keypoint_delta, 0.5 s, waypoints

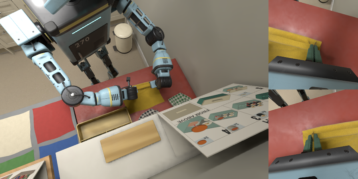R -16 922 309, -14 92 37, 93 0 36, 8. L 184 922 376, -14 93 35, 94 1 34, 2. Base. Camera 964, 4 94 33, 100 -4 0

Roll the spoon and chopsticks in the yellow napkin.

R504508489502497506494497503 L505509487493496506501496509 B500500500
